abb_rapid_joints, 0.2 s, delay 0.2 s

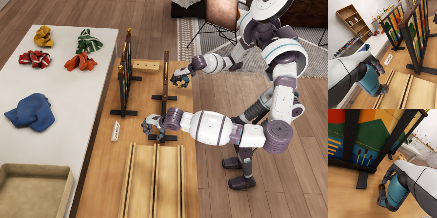R joints 24 30 -20 135 -5 -100 59, 522 -239 68, 0 0 -100, 86 -52 0, 10, tips 24 36 134, 27 75 136, 9 56 79. L joints 96 69 -72 94 102 -51 -30, 759 383 255, 5 -6 -100, -68 73 -8, 40, tips 21 -28 153, 30 -88 155, 6 -89 155. Torso joints 440. Base. Camera 884 1495 1453, -11 -73 -67, -99 11 4
T_ROB_R: MoveAbsJ [23.8,29.8,-19.7,134.6,-4.9,-99.8,58.6], vmax, fine, tool0;
T_ROB_R: g_MoveTo 9.5;
T_ROB_R: Set_thumb [24.3,35.5,133.8];
T_ROB_R: Set_index [26.9,75.3,136.1];
T_ROB_R: Set_middle [8.7,55.6,78.8];
T_ROB_L: MoveAbsJ [96.2,68.7,-71.9,94.2,101.6,-51.5,-29.7], vmax, fine, tool0;
T_ROB_L: g_MoveTo 39.5;
T_ROB_L: Set_thumb [21.3,-28.2,153.3];
T_ROB_L: Set_index [30.1,-87.7,154.9];
T_ROB_L: Set_middle [5.6,-88.5,154.7];
Set_torso [439.6];
Set_base [0.0,0.0,0.0];

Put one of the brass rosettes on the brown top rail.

T_ROB_R: MoveAbsJ [24.7,35.9,-18.5,138.0,8.0,-93.2,47.5], vmax, fine, tool0;
T_ROB_R: g_MoveTo 0.0;
T_ROB_R: Set_thumb [25.2,45.6,129.5];
T_ROB_R: Set_index [28.4,65.7,131.6];
T_ROB_R: Set_middle [8.8,54.8,79.4];
T_ROB_L: MoveAbsJ [96.2,68.7,-71.9,94.3,101.6,-51.5,-29.7], vmax, fine, tool0;
T_ROB_L: g_MoveTo 39.3;
T_ROB_L: Set_thumb [21.4,-27.9,153.4];
T_ROB_L: Set_index [30.1,-87.9,154.9];
T_ROB_L: Set_middle [5.6,-88.6,154.6];
Set_base [0.1,-0.1,0.0];
